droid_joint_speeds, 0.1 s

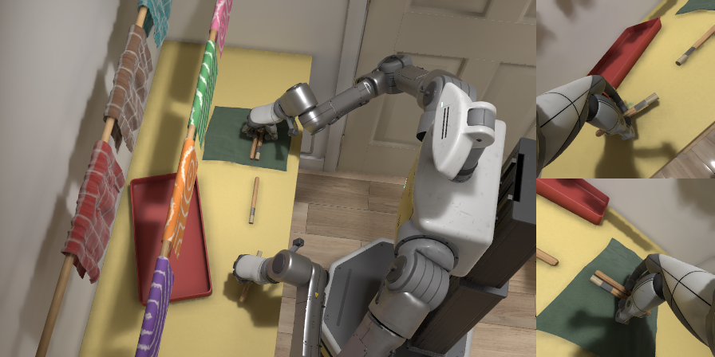R joints 17 46 -37 124 20 -77 50, 560 -247 779, 0 0 -100, 99 10 0, 11, tips 17 31 122, 18 70 124, 7 47 80, -11 44 71. L joints 26 56 -65 140 8 -84 80, 462 192 788, 0 0 -100, -100 6 0, 1, tips 18 -40 122, 19 -65 123, 7 -48 70, -11 -46 61. Torso joints 675. Base. Camera 265 745 2441, 13 -46 -88, -96 -27 0

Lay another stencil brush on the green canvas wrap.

[0.02, 0.02, 0.02, 0.04, 0.04, -0.04, 0.00, 0.90, 0.000, 0.000, 0.000, 0.000, 0.000, 0.000, 0.000, 0.000, 0.000, 0.000, 0.000, 0.000, 0.11, -0.17, -0.02, 0.00, 0.04, -0.19, 0.01, 1.00, 0.000, 0.000, 0.000, 0.000, 0.000, 0.000, 0.000, 0.000, 0.000, 0.000, 0.000, 0.000, 0.000, 0.000, 0.000, 0.00]
